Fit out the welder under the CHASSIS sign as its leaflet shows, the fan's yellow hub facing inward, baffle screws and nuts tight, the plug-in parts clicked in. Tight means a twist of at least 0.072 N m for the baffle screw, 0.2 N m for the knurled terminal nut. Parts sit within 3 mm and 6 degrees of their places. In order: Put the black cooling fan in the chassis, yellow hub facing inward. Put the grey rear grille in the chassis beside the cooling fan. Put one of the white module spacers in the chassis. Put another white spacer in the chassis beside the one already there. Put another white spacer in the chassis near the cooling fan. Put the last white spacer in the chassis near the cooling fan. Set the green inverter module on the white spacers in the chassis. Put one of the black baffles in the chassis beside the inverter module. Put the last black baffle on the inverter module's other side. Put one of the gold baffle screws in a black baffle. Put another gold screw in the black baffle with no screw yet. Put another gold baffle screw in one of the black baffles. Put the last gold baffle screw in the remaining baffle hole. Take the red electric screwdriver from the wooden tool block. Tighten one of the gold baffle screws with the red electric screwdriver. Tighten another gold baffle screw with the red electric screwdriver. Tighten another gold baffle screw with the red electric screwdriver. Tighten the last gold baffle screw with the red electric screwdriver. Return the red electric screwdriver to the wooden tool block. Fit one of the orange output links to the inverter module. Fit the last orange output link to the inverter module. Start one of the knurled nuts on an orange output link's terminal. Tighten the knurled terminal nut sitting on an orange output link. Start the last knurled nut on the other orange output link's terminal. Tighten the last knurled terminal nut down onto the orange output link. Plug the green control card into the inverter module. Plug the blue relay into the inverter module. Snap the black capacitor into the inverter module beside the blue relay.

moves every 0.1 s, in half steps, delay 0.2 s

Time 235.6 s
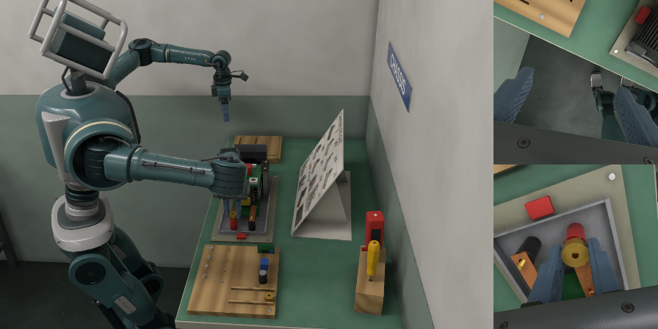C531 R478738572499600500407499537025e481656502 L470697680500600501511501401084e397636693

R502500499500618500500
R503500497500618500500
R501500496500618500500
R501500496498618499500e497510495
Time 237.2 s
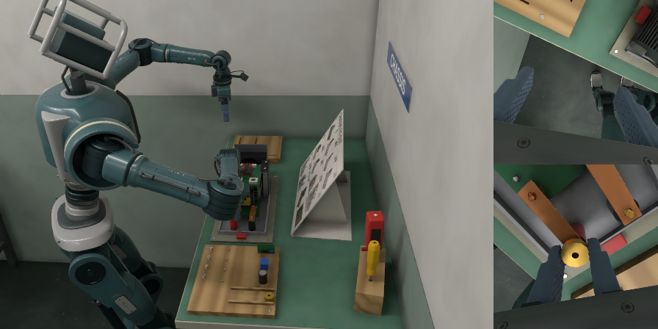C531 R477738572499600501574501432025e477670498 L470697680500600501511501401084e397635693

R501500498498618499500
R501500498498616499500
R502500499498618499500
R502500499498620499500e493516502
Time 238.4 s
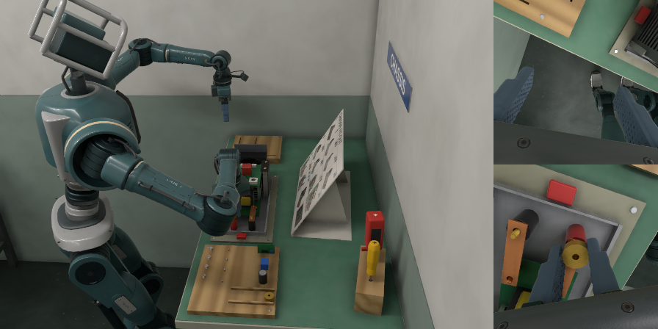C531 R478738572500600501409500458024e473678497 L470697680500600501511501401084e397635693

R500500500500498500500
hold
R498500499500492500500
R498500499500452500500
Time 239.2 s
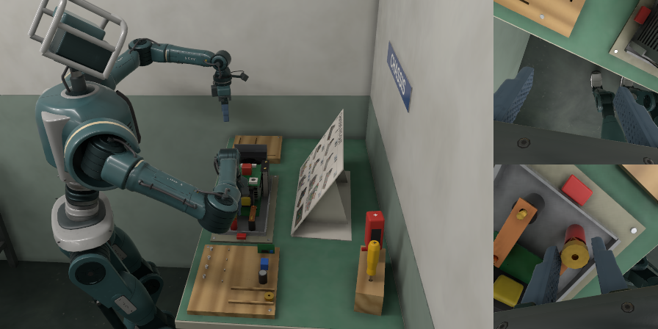C531 R477738572500600500447500415033e475676498 L470697680500600501511501401084e397635693

R499500498500382500500
R500500500500382500500
R500500500500382500500
R502498499500382500500
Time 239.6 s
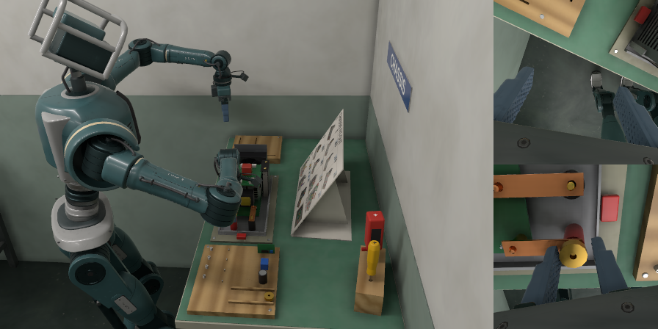C531 R477738571499600500531501405033e477671497 L470697680500600501511501401084e397636693

R502498499500382500500
R502500501502382501500
R502500501502382501500e507478504
R502500499500382500500
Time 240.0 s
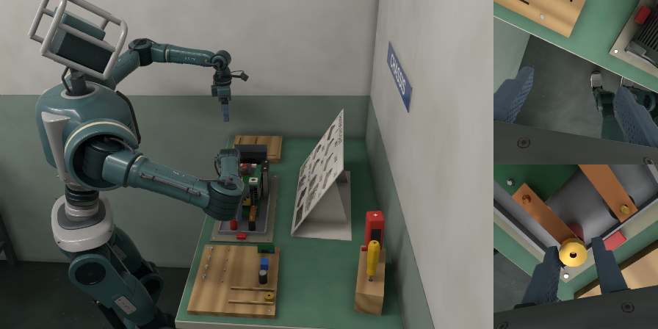C531 R478738571499600500593501464033e478667498 L470697680500600501511501401084e397636693

R502500501500380500500
R501500502500382500500
R502500501500382500500
R500500500500384500500
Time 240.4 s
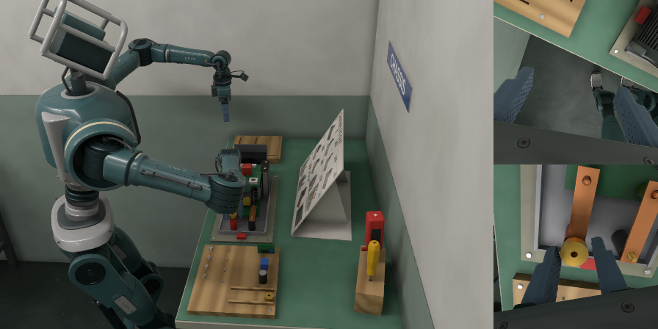C531 R478738571499600500587501549033e479663499 L470697680500600501511501401084e397636693

R499500502500382500500
R501500502500382500500e505480510
R501500502500384500500
R499500502500382500500
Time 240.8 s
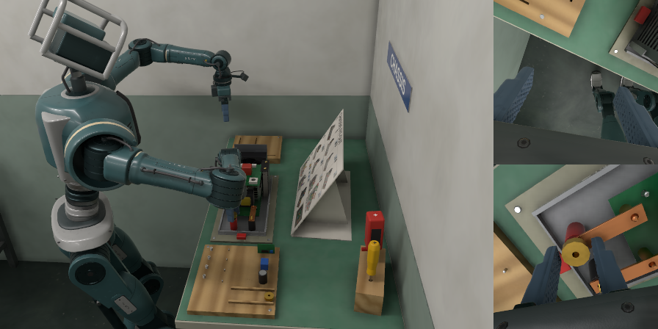C531 R478738572499600500518500598033e480660501 L470697680500600501511501401084e397636693

R498500501499382502500
R499500502499382502500
R499500502500384500500
R498500499500382500500
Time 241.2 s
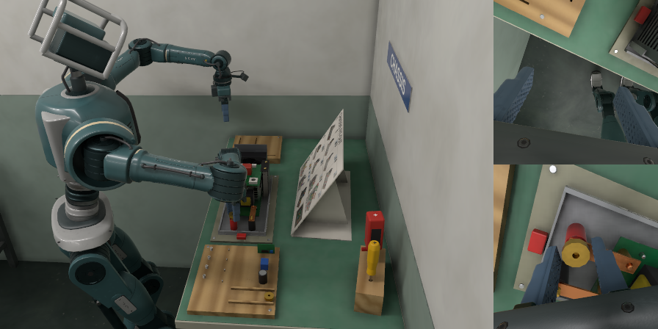C531 R478738572499600500436500576033e481657502 L470697680500600501511501401084e397635693

R498498499502390501467
R500500500500432500500e503486505
R500500500500476500500
hold
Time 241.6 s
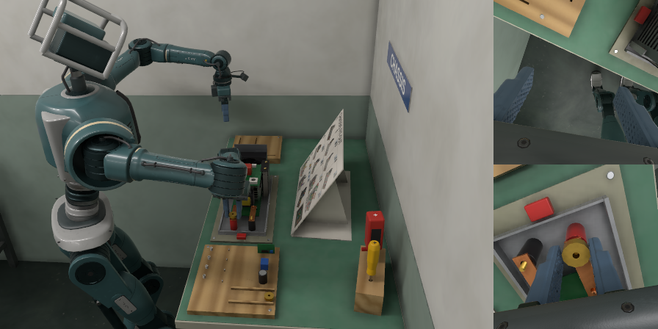C531 R478738572499600500401499514026e481654503 L470697680500600501511501401084e397636693

R502500501500508500500
R502502501500550500500
R502502499500594500500
R502502499500614500500
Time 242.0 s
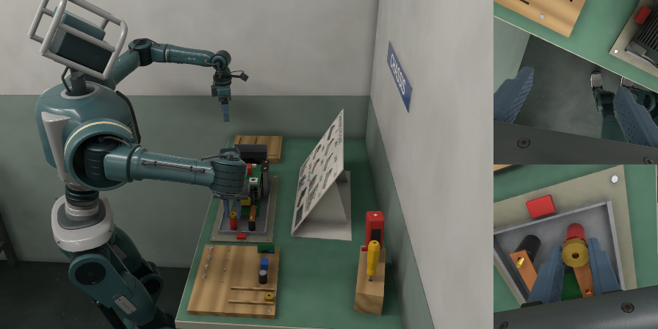C531 R478738572499600500404499527025e481655503 L470697680500600501511501401084e397636693

R502502499498618499500
R502502499498620499500
R502502499500618500500
R503502497500616500500
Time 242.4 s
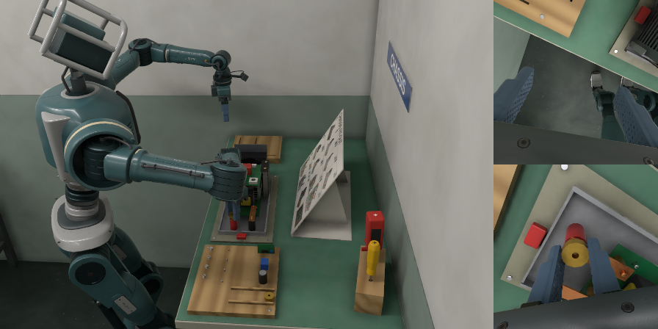C531 R478738572499600500458500591025e481658502 L470697680500600501511501401084e397636693

R503502497500618500500e497508495
R503502497498618499500
R501502496498618499500
R501502498500616500500
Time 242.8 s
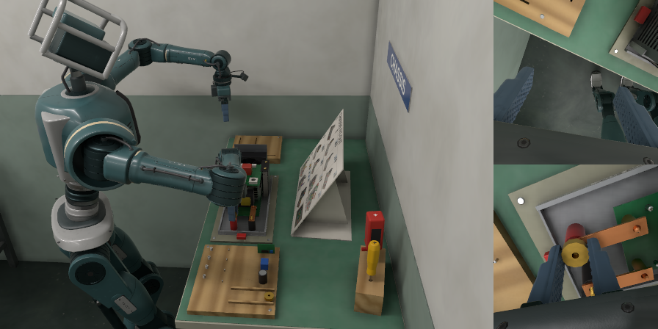C531 R478738572498600500543501590025e480660500 L470697680500600501511501401084e397635693

R499502498500620500500
R498502499498620499500
R500502500498616499500
R500502500500616500500
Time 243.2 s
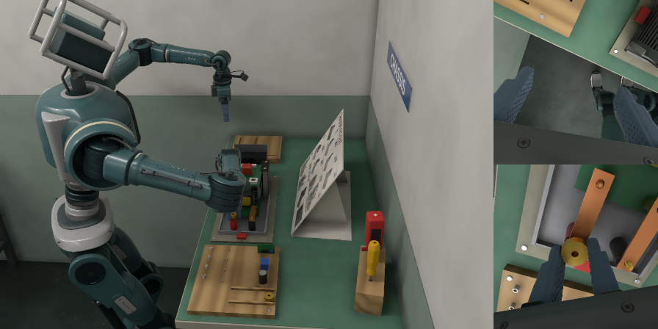C531 R478738571498600500597501523024e479664499 L470697680500600501511501401084e397636693

R500502500500618500500
R500502500498618499500e496512499
R502502501498620499500
R502502501498618499500
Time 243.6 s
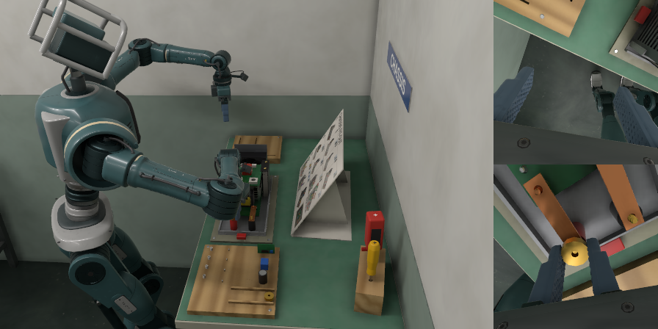C531 R477738571499600501581501441024e478668498 L470697680500600501511501401084e397635693

R502502501500618500500
R502502501498616499500
R504502499498618499500
R504502499498618499500
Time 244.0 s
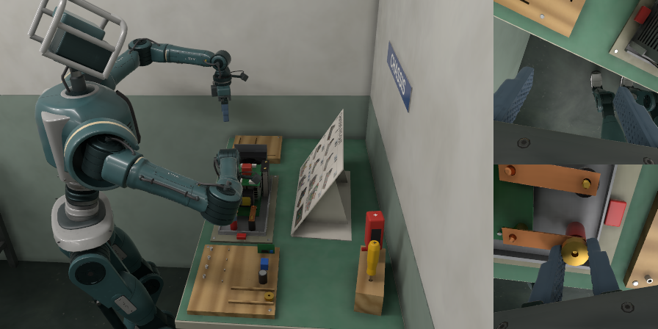C531 R477738572499600501506501400024e476672498 L470697680500600501511501401084e397635693

R505502497498616499500e494516500
R505502497498618499500
R505502497498610499500
R504502495498570501500
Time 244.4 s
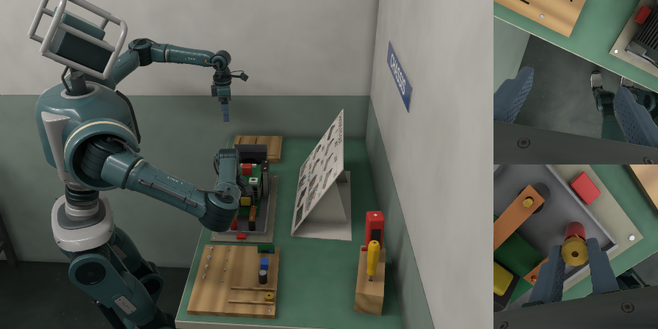C531 R477738573499600501427500432024e474677497 L470697680500600501511501401084e397636693

R504502495498526501500
hold
hold
R502502494498500499510
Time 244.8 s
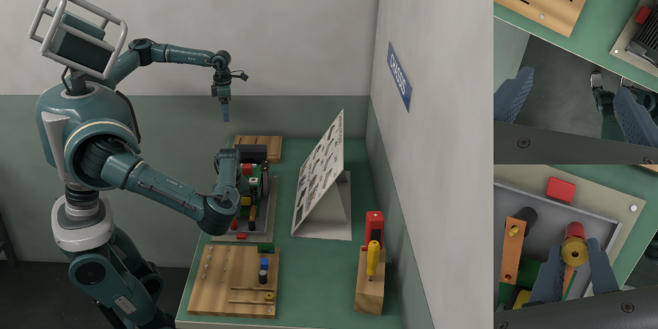C531 R477738573499600501409500458024e473679498 L470697680500600501511501401084e397636693

R502502494498500499509
hold
hold
R499500502500490500500
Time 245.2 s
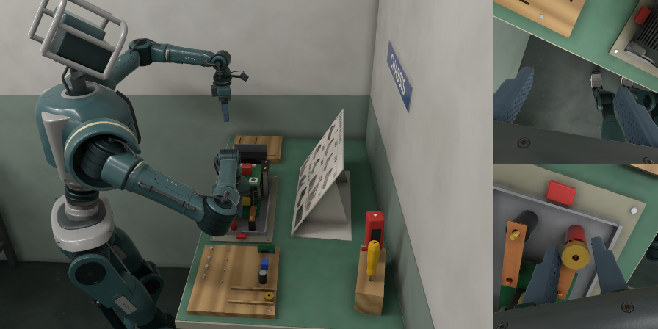C531 R478738572500600500409500458033e473679497 L471697680500600501511501401084e397636693

R499498502500450500500
R498498499500406500500
R499500498500386500500
R501500498500382500500
